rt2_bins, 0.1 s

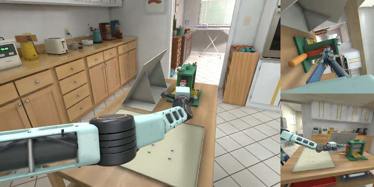R 871 -290 139, 98 19 -1, 0 2 100, 0. Base. Camera 67 -430 487, 81 39 -44, 43 -90 -3

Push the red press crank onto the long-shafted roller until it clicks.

0 129 128 128 128 128 128 255 128 128 128
